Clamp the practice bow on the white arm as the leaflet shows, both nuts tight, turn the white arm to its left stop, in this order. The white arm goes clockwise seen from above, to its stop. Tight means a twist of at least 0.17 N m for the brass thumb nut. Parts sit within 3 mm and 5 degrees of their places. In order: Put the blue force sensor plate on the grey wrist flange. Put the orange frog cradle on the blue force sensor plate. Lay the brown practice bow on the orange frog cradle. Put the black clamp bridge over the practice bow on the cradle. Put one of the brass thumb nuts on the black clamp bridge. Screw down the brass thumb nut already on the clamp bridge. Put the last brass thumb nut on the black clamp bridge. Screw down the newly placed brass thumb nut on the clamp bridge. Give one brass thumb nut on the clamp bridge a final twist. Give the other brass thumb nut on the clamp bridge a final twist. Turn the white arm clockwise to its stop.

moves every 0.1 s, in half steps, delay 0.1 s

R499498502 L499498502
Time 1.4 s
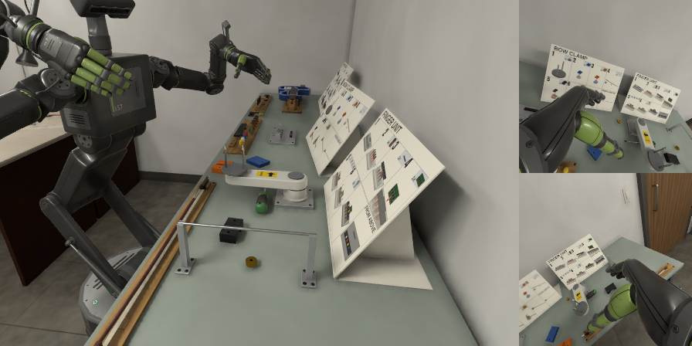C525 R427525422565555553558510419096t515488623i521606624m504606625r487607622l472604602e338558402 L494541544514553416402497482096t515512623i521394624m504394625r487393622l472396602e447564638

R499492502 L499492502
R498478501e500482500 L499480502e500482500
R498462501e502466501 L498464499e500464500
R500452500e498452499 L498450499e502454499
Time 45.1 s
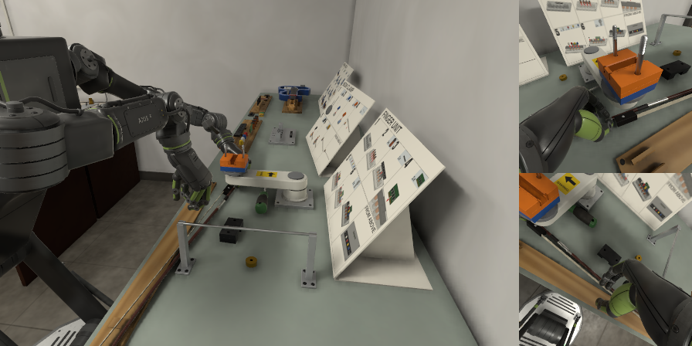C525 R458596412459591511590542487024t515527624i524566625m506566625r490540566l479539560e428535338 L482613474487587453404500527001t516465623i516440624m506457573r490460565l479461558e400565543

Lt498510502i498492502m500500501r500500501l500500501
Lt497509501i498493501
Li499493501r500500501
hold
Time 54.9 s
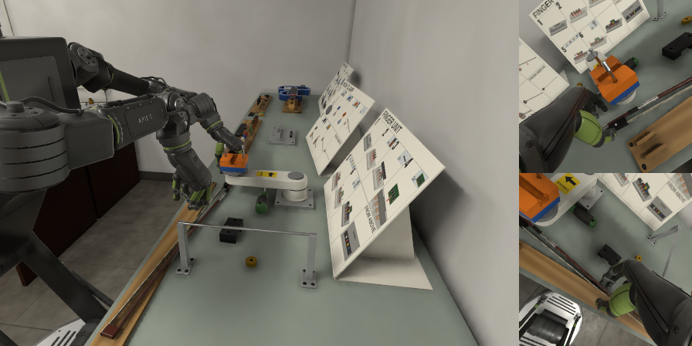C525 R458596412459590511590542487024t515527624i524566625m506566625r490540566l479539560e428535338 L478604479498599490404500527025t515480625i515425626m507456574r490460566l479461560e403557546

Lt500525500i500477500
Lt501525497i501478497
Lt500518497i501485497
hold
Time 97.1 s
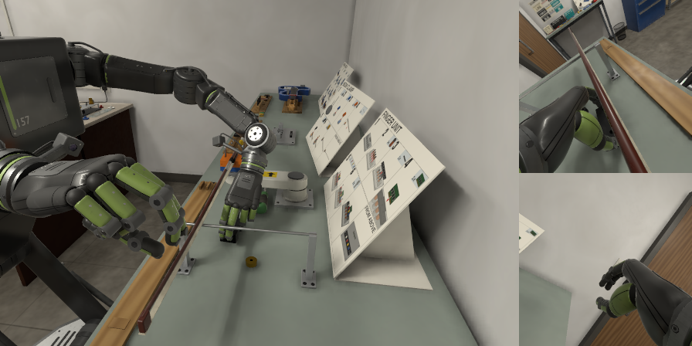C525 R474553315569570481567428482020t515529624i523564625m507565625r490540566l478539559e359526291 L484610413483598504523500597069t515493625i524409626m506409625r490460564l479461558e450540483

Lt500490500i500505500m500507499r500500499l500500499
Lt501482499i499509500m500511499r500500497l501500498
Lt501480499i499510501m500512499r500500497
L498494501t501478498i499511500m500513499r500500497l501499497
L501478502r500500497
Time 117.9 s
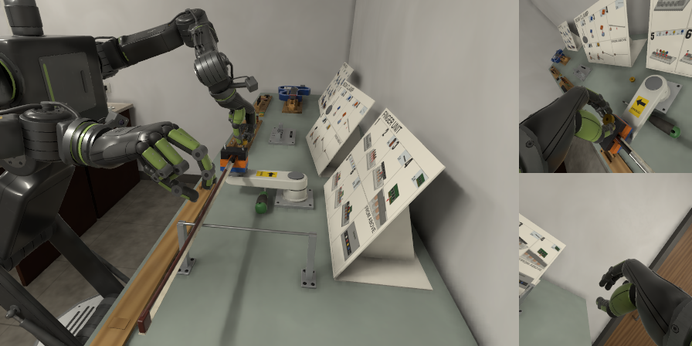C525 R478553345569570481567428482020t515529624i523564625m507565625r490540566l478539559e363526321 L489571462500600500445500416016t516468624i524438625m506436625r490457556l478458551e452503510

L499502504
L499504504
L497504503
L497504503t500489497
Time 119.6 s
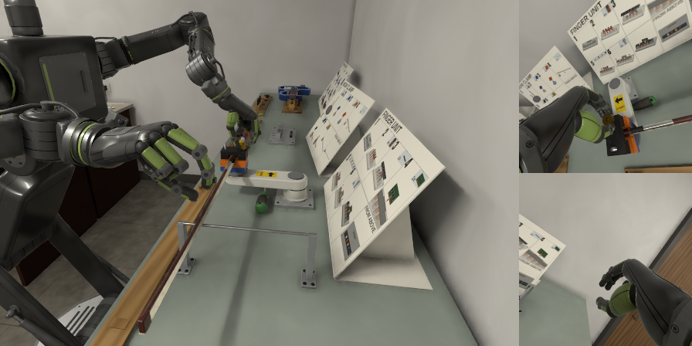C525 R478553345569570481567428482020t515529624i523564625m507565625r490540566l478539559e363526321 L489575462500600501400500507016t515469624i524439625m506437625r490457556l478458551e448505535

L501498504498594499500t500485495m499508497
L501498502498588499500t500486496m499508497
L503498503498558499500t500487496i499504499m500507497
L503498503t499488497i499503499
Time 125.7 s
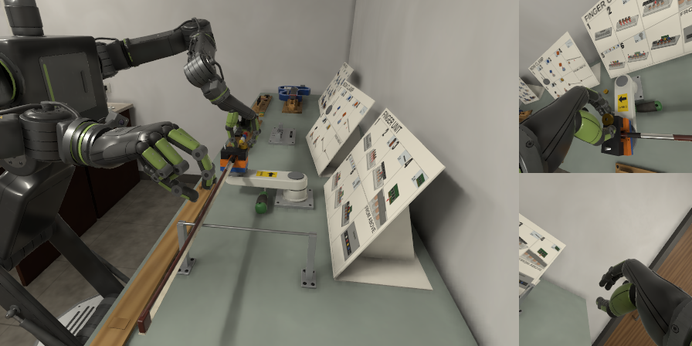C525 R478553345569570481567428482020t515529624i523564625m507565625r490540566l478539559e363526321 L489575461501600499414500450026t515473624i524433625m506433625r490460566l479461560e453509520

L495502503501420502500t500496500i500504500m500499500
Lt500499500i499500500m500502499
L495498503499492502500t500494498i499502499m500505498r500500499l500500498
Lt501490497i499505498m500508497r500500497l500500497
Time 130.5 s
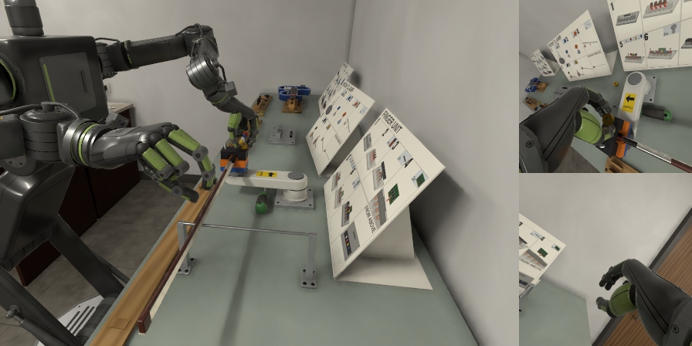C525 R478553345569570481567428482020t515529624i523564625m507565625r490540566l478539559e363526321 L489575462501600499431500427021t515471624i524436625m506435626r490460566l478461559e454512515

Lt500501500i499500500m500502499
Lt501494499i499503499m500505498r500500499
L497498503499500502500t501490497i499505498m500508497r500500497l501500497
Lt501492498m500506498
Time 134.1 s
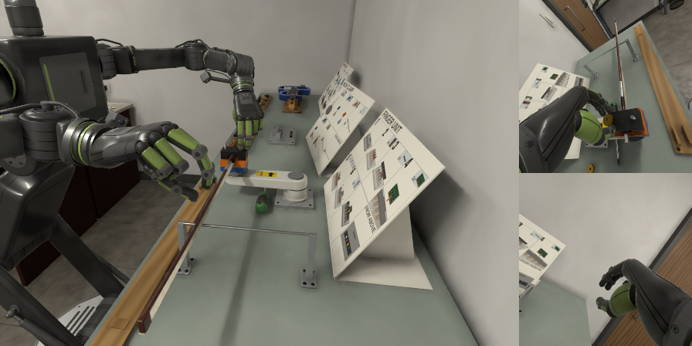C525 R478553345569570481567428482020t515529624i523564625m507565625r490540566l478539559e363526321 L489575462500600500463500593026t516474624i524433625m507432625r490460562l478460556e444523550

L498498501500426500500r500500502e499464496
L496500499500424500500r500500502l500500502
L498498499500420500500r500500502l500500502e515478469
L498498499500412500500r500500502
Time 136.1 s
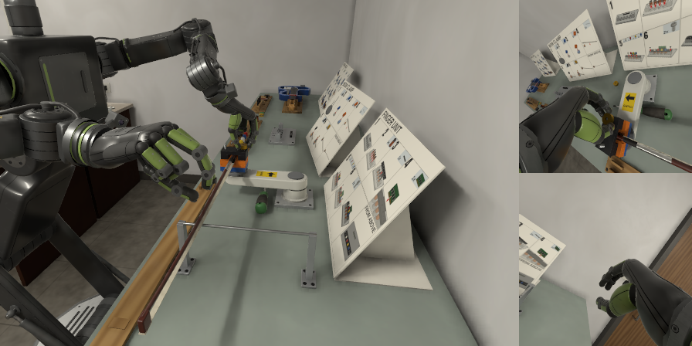C525 R478553345569570481567428482020t515529624i523564625m507565625r490540566l478539559e363526321 L489575462500600500408500460017t516468623i524437625m506436625r490460561l479460555e451508528

L498498501498610499500t500488496i499506498m500506498l500499498
L498496501498602499500t500487496i499507498r500499498l500499498
L498496501499590498500r500499498l500499498e472504561
L498498501499584498500
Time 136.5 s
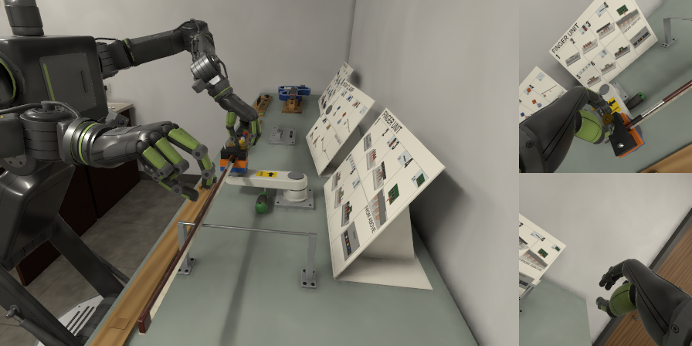C525 R478553345569570481568428482020t515529624i523564625m507565625r490540566l478539559e363526321 L489576462499600500407499537017t515468623i524437625m506436625r490460558l479459553e445510545

L498498501498576499500i499506498r500499499l500499499
L499496502498570499500
L499496502500566500500
L501498502501568498500r499499499e508544500
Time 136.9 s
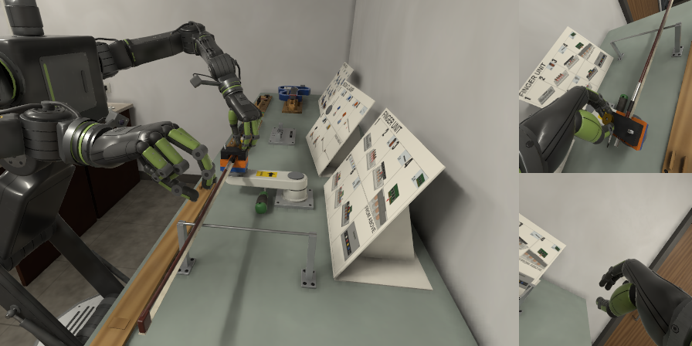C525 R478553345569570481567428482020t515529624i523564625m507565625r490540566l478539559e363526321 L488576462499600500441500581016t515468623i524438625m506436625r490459557l478458551e443513549

L499498502499572498500e511570499
L499498502498576499500e517582484
L499498502500584500500e524574461
L499498502500596500500
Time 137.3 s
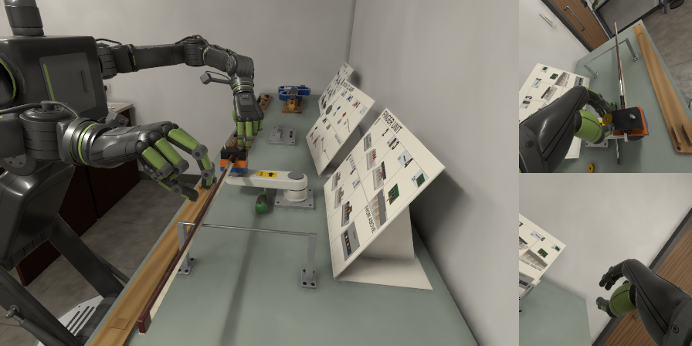C525 R478553345569570481568428482020t515529624i523564625m507565625r490540566l478539559e363527321 L489575462500600500492500600016t516468624i524437625m506437625r490458556l478458551e446528546

L499498502502606501500
L498498501502612501500t498488496r500499500
L498498501500614500500t499494498i499503499m500502499e535496379
L498498501502614501500t500501500i500499500m500499500r500501500
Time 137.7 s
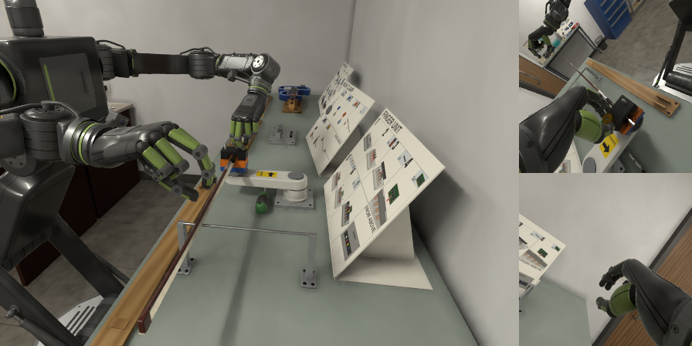C525 R478553345569570481567428482020t515529624i523564625m507565625r490540566l478539559e363526321 L489575463500600499565500576016t516468623i524437625m506436625r490458556l478458551e454532525

L496496501502554501500t500502500i500498500m500498500r500501500
L495496503502466501500t500503500i500498500m500498500
L496496507502408499500e482502599
L495494509502390501500
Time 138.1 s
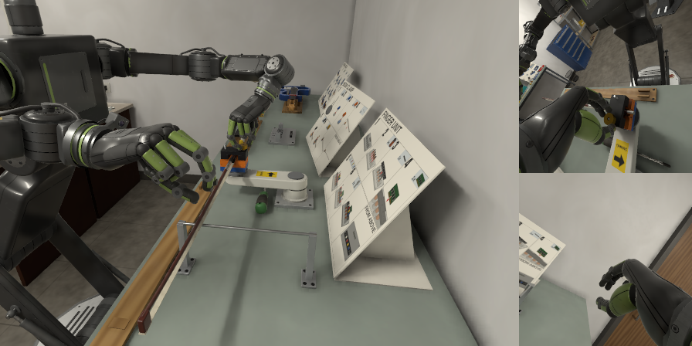C525 R478554345569570481568429482020t515529624i523564625m507565625r490540566l478539559e363526321 L490575462500600499574500567023t516472624i524434625m506434625r490458556l478458551e453531528

L494494505500390500500
L496496499500392500500t499501500r500501502l500501502e462486587
L496498499500400500500e467466570
L496498499498410499500r500500503l501501502
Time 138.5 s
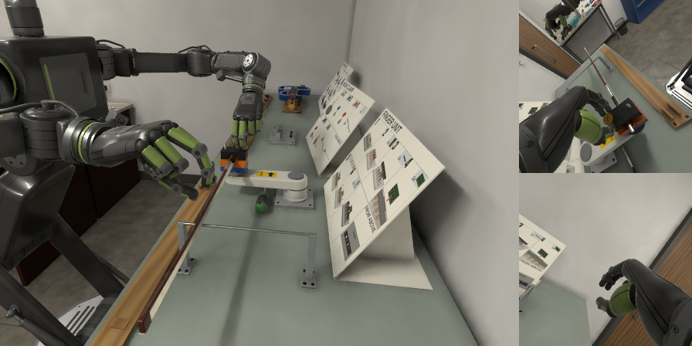C525 R478553345569570481567428482020t515529624i523564625m507565625r490540566l478539559e363525321 L489574462500600501503499600023t516472623i524434625m506433625r490459557l478459552e446527547

L496500501498420499500t500501500i500499500m500499500r500500504l501501504
L496498501498426499500t500502501r500501504e487464517
L496496501500426500500r500502503l500501504
L496498501499426502500r500501503e503466488
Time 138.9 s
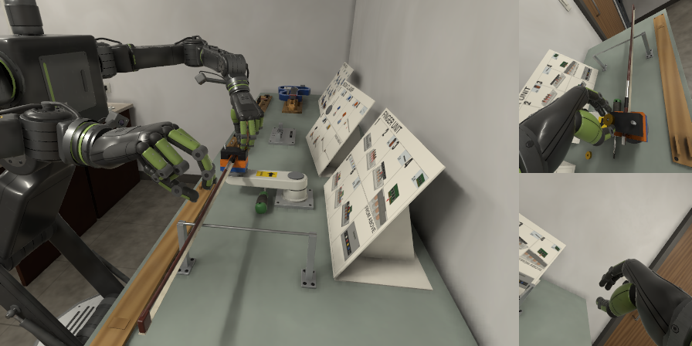C525 R478554345569570481568428482020t515529624i523564625m507565625r490540566l478539559e363527321 L489575462500600500446500584026t516474624i524433625m506433625r490460562l479460556e443520551

L498496499499422502500m501500500
L500500500500416500500l501500502
L500500500500410500500r500499501e526486447
L499498498500400500500r500499501
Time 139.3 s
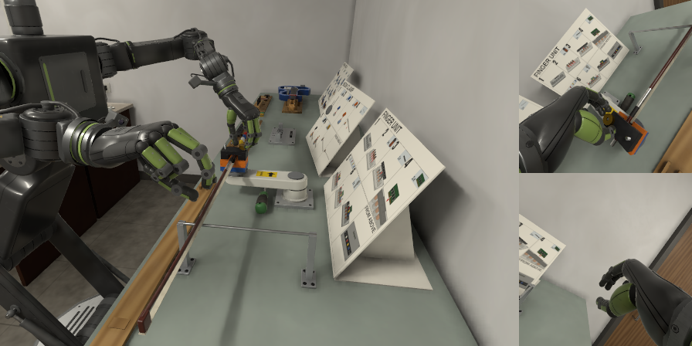C525 R478553345569570481568428482020t515529624i523564625m507565625r490540566l478539559e363526321 L489575462500600500408500539027t515474625i524433625m506432625r490461565l479461559e446516544

L498498499502392501500r500499501e536488411
L498500499502388501500r500500501
L499500502502388501500t500494500i500503501m500504501e528500396
L499502504501386502500e521502398
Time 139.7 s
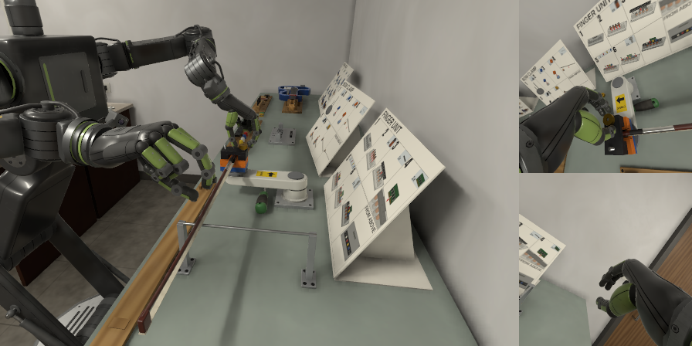C525 R478553345569570481567428482020t515529624i523564625m507565625r490540566l478539559e363526321 L489575462501600499408500461027t515474625i524433625m507433625r490460566l479461560e453514524

L499502504501398502500i500504500m500505500e510486407
L497500503502438501500t500497499i499502499m500502499
L497498503500478500500t501490497i499504499m499504498r500499498l500500498
L495498503499496502500t501487496i499505498m499506497r500500497l500500497
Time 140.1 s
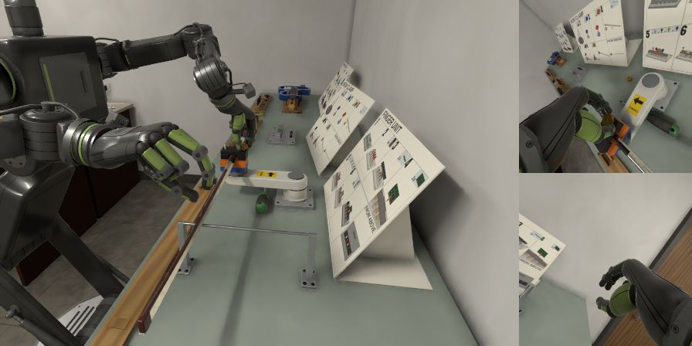C525 R478553345569570481568429482020t515529624i523564625m507565625r490540566l478539559e363526321 L489575462501600500445501417019t515470625i524437625m507435626r490460566l479461560e454513513

Lt501490497i499504499m500505498r500500497
Lt500489497i499505499m500506498r500500497l501500497
L497496503500510500500t500487496i499506498m500507497r500500497
L497498503500550500500t500485495i499507498m499508497r500500497l501499498e494484534
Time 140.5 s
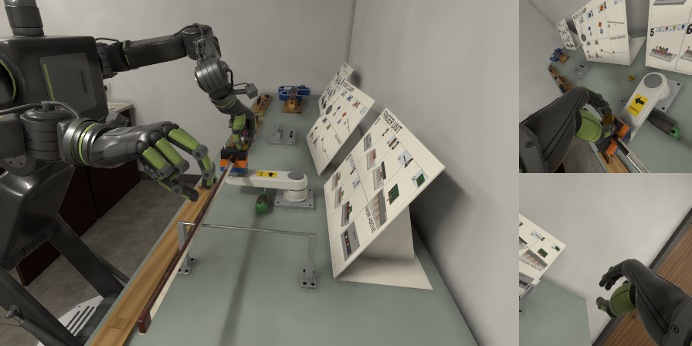C525 R478553345569570481567428482020t515529624i523564625m507565625r490540566l478539559e363526321 L489575462500600500445500417017t516469624i523437625m506436625r490460562l479461556e454513513

L497498503500592500500t500484495i499508498m499509497r500500497l500500498
L495496503498610499500t500490497i499505499m500506498l500500498
L495496503498610499500t500488497m500506498r500499497l500500498e475492593
L495496503500612500500t500486496i499507498m500507497l500499498
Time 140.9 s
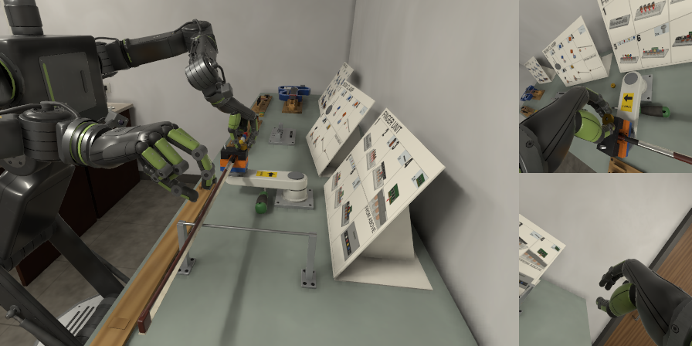C525 R478553345569570481567428482020t515529624i523564625m507565625r490540566l478539559e363526321 L489575462500600500405500468017t516468624i523437625m506436625r490460559l479460553e451510530

L495496503500610500500t500485495m500508497
L497496503498600499500r499499499l500499499e470516575
L497496503496590499500t499487496m500508497l500499499e472498554
L499496504498580499500t499488497i499506498r500499499
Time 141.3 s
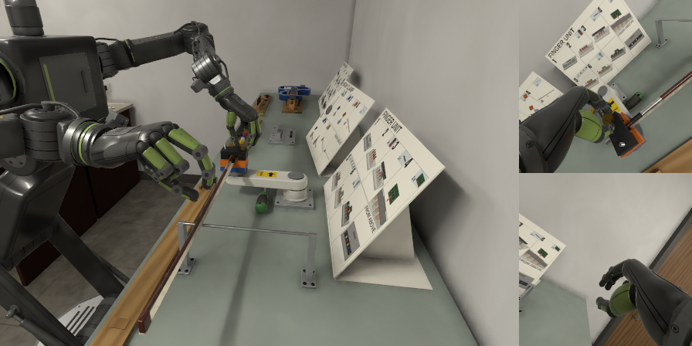C525 R478553345569570481567428482020t515529624i523564625m507565625r490540566l478539559e363526321 L489576462500600501410499543016t516468624i524437625m506436625r490459557l478459552e444511546

L499496504498574499500t499489497m500507498r500498499
L499496504498570499500
L501496504498570499500t500490497m500506498
L501498502498572499500i499505499e511564499
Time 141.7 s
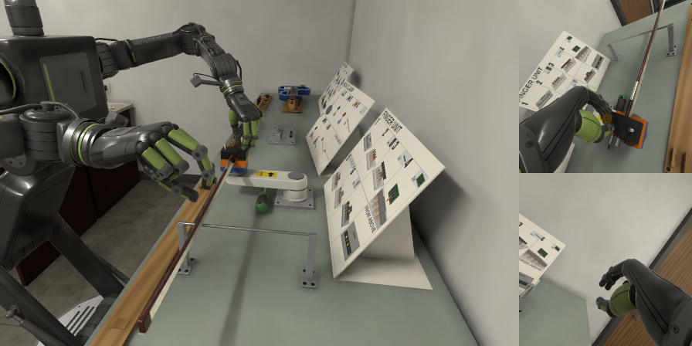C525 R478553345569570481567428482020t515529624i523564625m507565625r490540566l478539559e363526321 L488575462500600501446499584017t515468624i523438625m506436626r490457556l478458551e443515549

L501498502498576499500t500491497e515584490
L501498504498582499500i500504499m500505498e522584469
L501498504500592500500
L501498502500602500500t499490497
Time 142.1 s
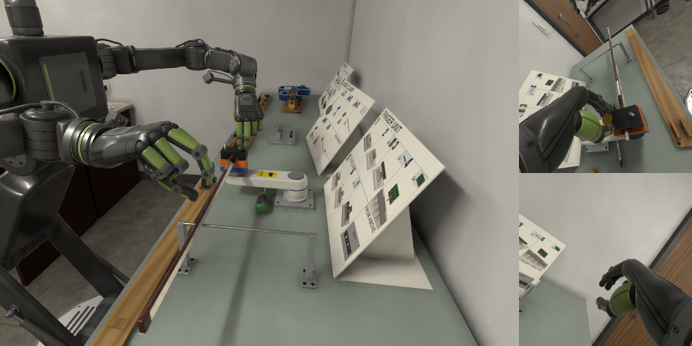C525 R478553345569570481568428482020t515529624i523564625m507565625r490540566l478539559e363526321 L489575463501600500503500600017t516469624i524438625m507436626r490457556l478458551e447530544

L499498502500610500500t499490497i499505498
L499498502502612501500t499493498i499503499m500504498
L499498502502612501500t500498500i500501500m500501500
L498494501502584501500t500502500i500498500m500498500e519486399
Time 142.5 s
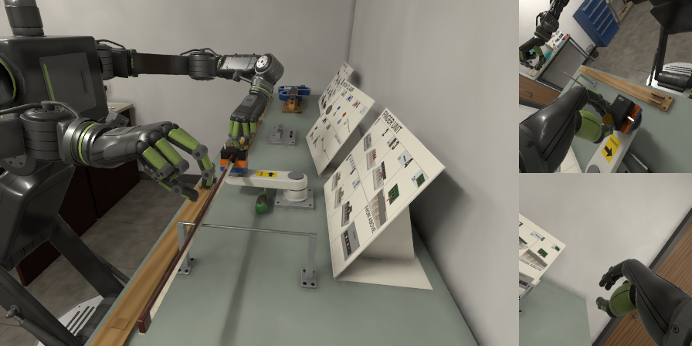C525 R478553345569570481568428482020t515529624i523564625m507565625r490540566l478539559e363526321 L489575463501600499575500566018t516469624i524437625m507436625r490457556l478458551e455532521

L497494503502500501500t500504500i500496500m500496500
L497496503502424501500i500496500m500496500e486504577
L496498507502394501500
L496496505500390500500t499501500r500501502l501502502e465500607
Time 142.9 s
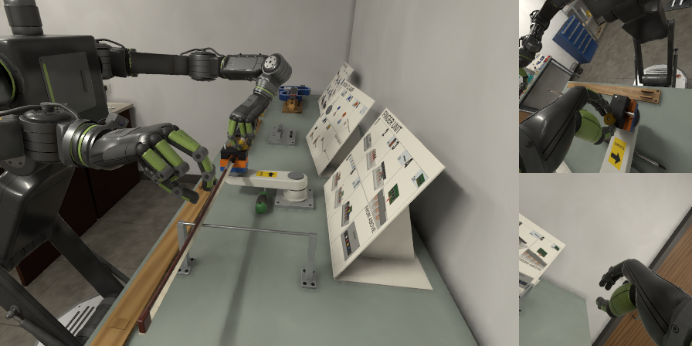C525 R478553345569570481567428482020t515529624i523564625m507565625r490540566l478539559e363526321 L489575462501600500566499575025t516473624i524433625m507432626r490457556l478458551e452532531

L496496501498388499500t499501500r500502506l500502505
L496496499498390499500r500501504l501502505e464466581
L497496497498404499500m500501500r500503504l500501503e469432556
L498496499498418499500r500502504l500500502e479422529
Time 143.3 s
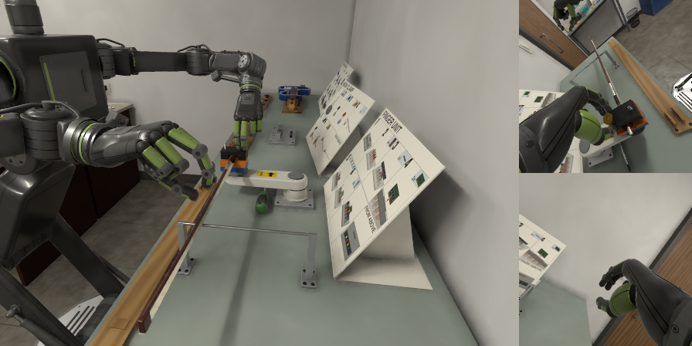C525 R478553345569570481568428482020t515529624i523564625m507565625r490540566l478539559e363526321 L489575463500600501491499600027t515474624i524433625m507431626r490459561l479461556e445524548

L496498501498424499500l500500502
L496496501498428499500
L496500501499430502500r500500502l501500502
L498498499499430502500r500499501
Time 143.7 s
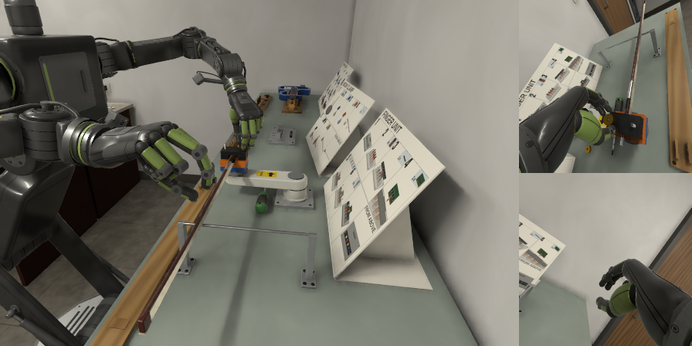C525 R478553345569570481567428482020t515529624i523564625m507565625r490540566l478539559e363526321 L489575462500600500439500579026t515474624i524433625m507432626r490461564l478461558e443513549

L498498499500424500500r500499501
L498496499500418500500l500500501
L498496499500408500500
L500498500500398500500e532484420
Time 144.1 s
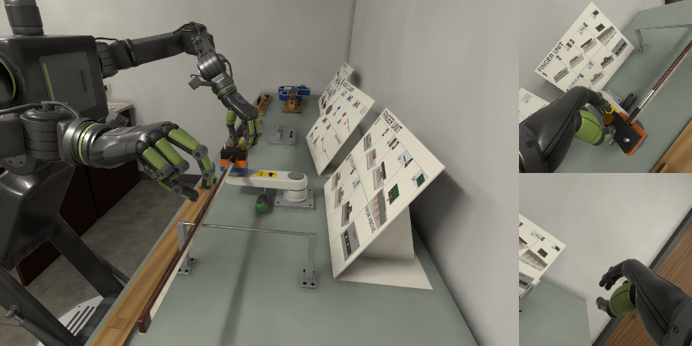C525 R478553345569570481568428482020t515529624i523564625m507565625r490540566l478539559e363526321 L489575462500600500405500532026t515474624i524433625m507432626r490460566l479461559e447511542

L500500500500390500500
L500500500502388501500e531498399
L499500502502386501500t500495500i499505500m500506500
L499502504501386502500e518510401
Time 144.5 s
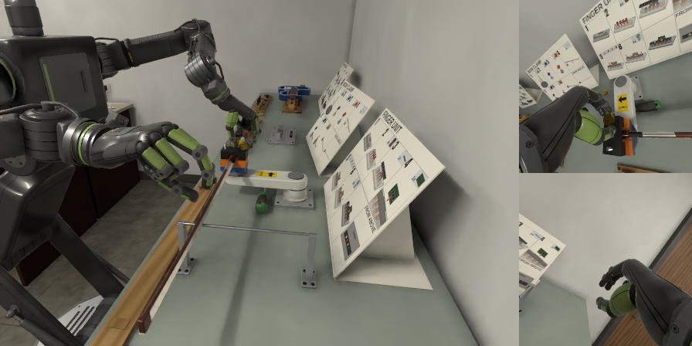C525 R478553345569570481567428482020t515529624i523564625m507565625r490540566l478539559e363526321 L489575462501600499412500453026t515474624i524433625m507433626r490460566l479461560e453510521

L497502503501412502500i500505500e509504426
L495500503502458501500t500497499i500501499m499502498
Lt501491498i499503499m499506497r500500498l500500498
Lt502485496i499506498m499509496r500500497l501500497
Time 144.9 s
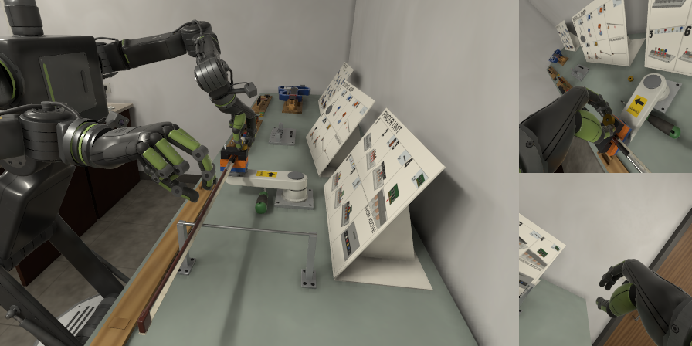C525 R478553345569570481567428482020t515529624i523564625m507565625r490540566l478539559e363526321 L489575462501600500446501416019t515470624i524437625m506436626r490460566l479461560e454511512

Lt502485495r500500497
L498498501499526502500t501484495i499508498m500510497r500500497l501499497
L498498501499570502500r500500497e492486550
L496498501498600499500m500510496r500500497l500500498
